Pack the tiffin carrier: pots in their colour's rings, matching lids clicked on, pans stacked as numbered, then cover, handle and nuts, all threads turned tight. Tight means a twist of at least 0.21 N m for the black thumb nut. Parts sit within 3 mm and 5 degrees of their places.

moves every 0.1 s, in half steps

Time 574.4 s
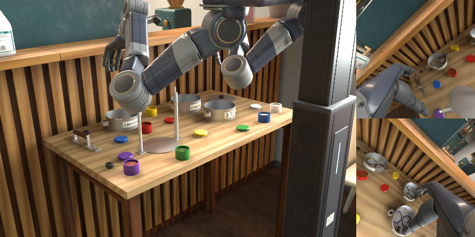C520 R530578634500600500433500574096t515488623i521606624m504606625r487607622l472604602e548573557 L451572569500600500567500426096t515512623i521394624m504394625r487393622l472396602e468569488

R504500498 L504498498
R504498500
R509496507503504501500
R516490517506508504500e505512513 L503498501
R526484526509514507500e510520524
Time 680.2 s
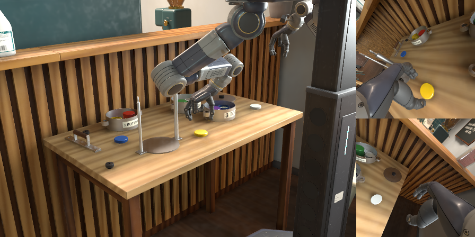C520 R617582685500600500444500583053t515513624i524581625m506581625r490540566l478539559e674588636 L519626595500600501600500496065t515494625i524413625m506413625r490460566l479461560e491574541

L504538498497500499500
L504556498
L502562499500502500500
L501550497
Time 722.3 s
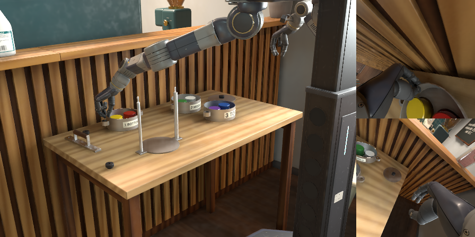C520 R617582686500600500444500583024t515527624i524566625m506566625r490540566l479539560e675588636 L419633629499600500600501495000t515460624i523449626m506449624r490460561l479461555e484558561

L510498515500536500500r500499497l500499498e495498483
L517498521500550500500e495498476
L524496523500560500500i494522489l500499498e496502474
L531498522500566500500r499499498e498506473
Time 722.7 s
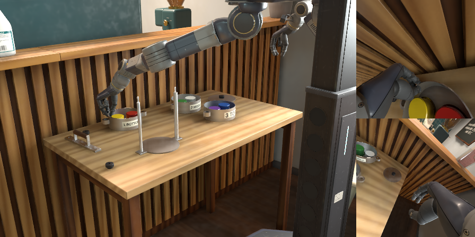C520 R617582686500600500444500583024t515527624i524566625m506566625r490540566l479539560e675588636 L423633634499600500591501459000t516460624i524448626m506450624r490459558l479460552e483558556

L534498521500568500500
L537498517500568500500
L542498513500568500500t503462477i493523488r500498499l500499499
L545498510500568500500
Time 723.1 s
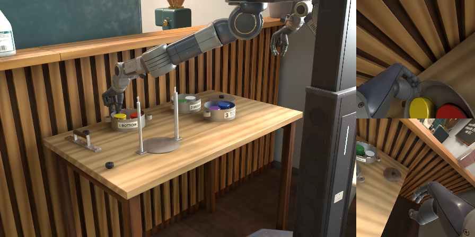C520 R617582686500600500444500583024t515527624i524566625m506566625r490540566l479539560e675588636 L431633638499600500560501420000t517460624i524448626m506450624r490458556l478459551e484561551

L547498505500568500500
L551498499500570500500
L554498495498570501500
L553498492498570501500m499514492e504502516
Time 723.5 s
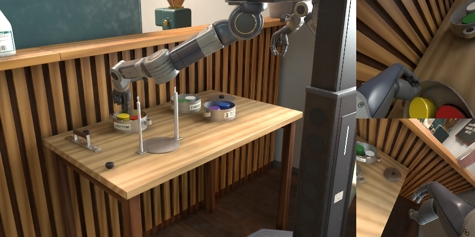C520 R617582686501600500444500583024t515527624i524566625m506566625r490540566l479539560e675588636 L441633639499600500513500401000t517460624i525448626m506450624r490457556l478458551e486566550

L552498485500570500500e500496517
L552498479500568500500
L550500475498568501500
L550500469498568501500
